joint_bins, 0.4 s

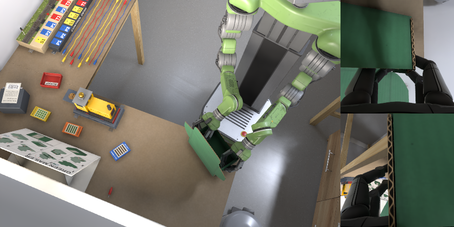R joints -31 -23 49 89 -9 -99 -11, 543 -103 853, 71 -30 -64, 41 91 2, 21, tips 18 -19 143, 18 18 143, -18 12 144, -18 -8 144. L joints -9 -28 66 76 26 -79 -73, 603 101 869, 72 -18 -67, 24 97 0, 3, tips 19 12 144, 18 -6 141, -18 -11 143, -18 8 142. Torso joints 617. Base. Camera 1019 28 2281, -33 -19 -92, -55 84 2

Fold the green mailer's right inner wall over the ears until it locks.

115 123 110 130 78 160 142 58 128 127 128 128 130 128 128 130 129 128 126 130 128 129 128 127 129 128 128 0 128 128 128 128 128 128 128 128 128 128 128 128 128 128 128 128
